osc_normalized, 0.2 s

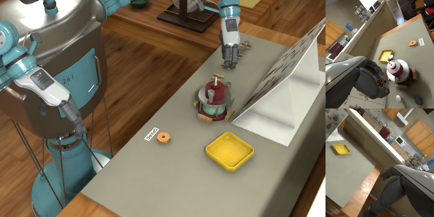R 432 -305 315, 0 0 -100, 100 0 0, 96, tips 15 -12 123, 21 106 124, 4 106 125. L 566 272 172, 0 0 -100, -67 75 0, 36, tips 15 -21 125, 24 -72 125, 6 -72 125. Base. Camera 993 -702 944, -42 60 -68, 83 55 -3

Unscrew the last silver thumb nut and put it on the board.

[0.000, 0.000, 0.000, 0.000, 0.000, 0.000, -1.00, 0.000, 0.000, 0.000, 0.000, 0.000, 0.000, 0.000, 0.000, 0.000, 0.016, -0.149, 0.043, 0.000, -0.002, -0.489, 0.25, 0.000, 0.000, 0.000, 0.000, 0.000, 0.000, 0.000, 0.000, 0.000, 0.000, 0.000, 0.000]
